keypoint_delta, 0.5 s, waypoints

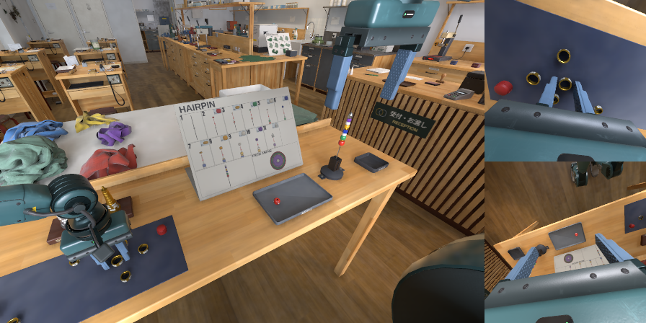R 195 106 329, 0 100 0, -93 0 -36, 110. L -296 462 251, -1 100 0, -86 0 -50, 32. Base. Camera 477, 0 59 81, 100 0 0

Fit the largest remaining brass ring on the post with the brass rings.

L500500500512500507488500493 B500500500
